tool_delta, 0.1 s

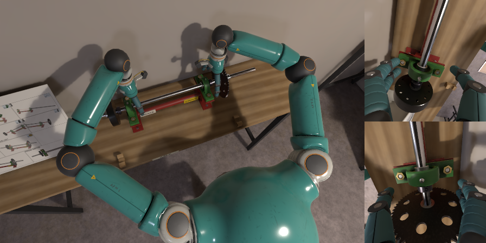R 136 719 532, -1 100 -1, -26 1 96, 126, tips 0 -74 146, 12 73 147, -12 73 147. L -185 697 408, 0 100 1, 58 0 -82, 102, tips 0 60 146, 12 -58 147, -12 -59 147. Base. Camera 841, 1 91 42, 100 -1 0

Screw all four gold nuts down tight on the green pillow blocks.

R502502493499501502482t500511500i500488500m500488500 L497504489500500467486t500495500i500511500m500511500 B500500500
